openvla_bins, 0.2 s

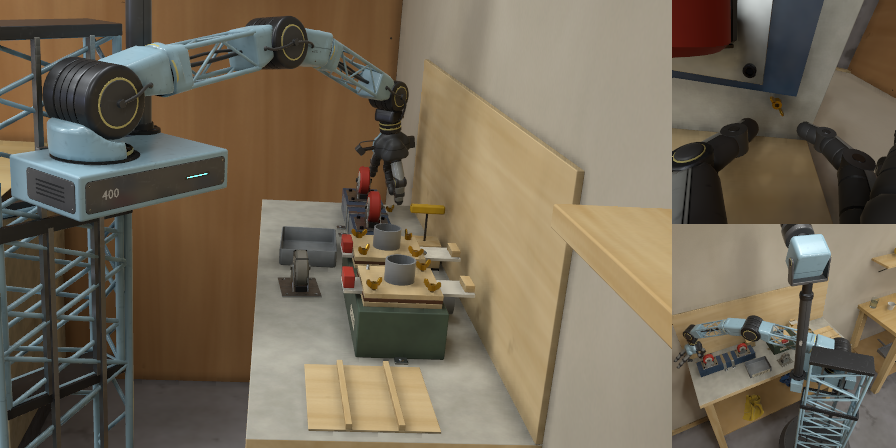R 163 -93 2384, 9 90 42, -21 -39 89, 46, tips 0 -43 176, 30 124 157, 0 26 178, -30 124 157. Camera 672, 6 -95 -30

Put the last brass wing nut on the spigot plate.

128 132 130 128 128 128 54 128 133 128 128 128 128 128 126 128 128 128 128
